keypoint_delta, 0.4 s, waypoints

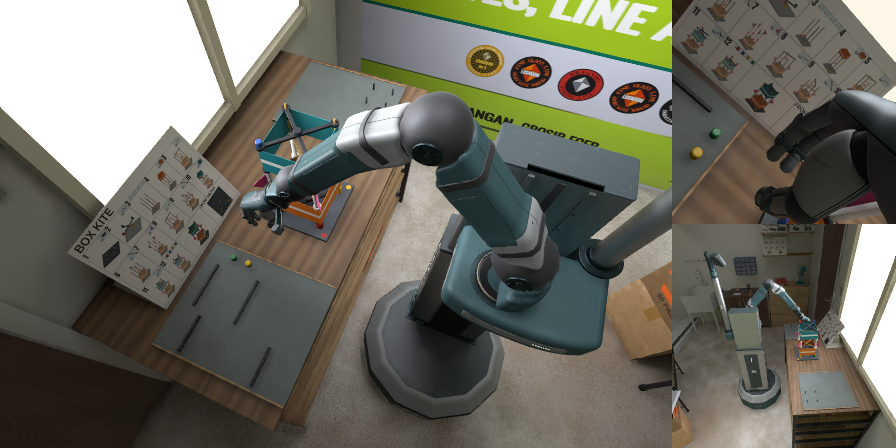R -217 876 486, 1 100 -2, -93 2 38, 24, tips 15 27 124, 24 66 126, 6 66 125. Base. Camera 1076, -3 88 48, 100 3 0

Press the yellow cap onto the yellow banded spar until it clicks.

R419603427504502509491500498t500500500i500500500 B500500500
